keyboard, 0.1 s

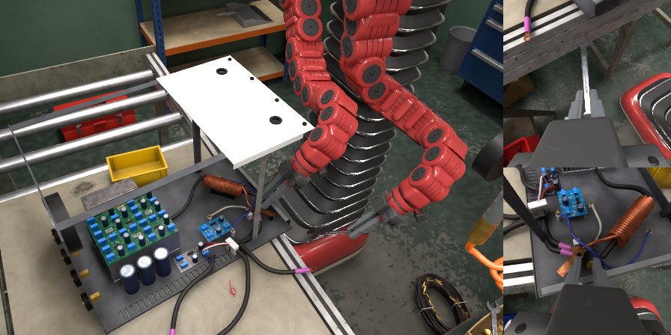R 85 857 709, -60 78 -17, -28 0 96, 18. L 322 892 643, -59 81 -5, -7 0 100, 9. Camera 916, 4 72 69, 100 -6 0

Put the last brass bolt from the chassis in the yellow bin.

R> w2 e1 L> x9
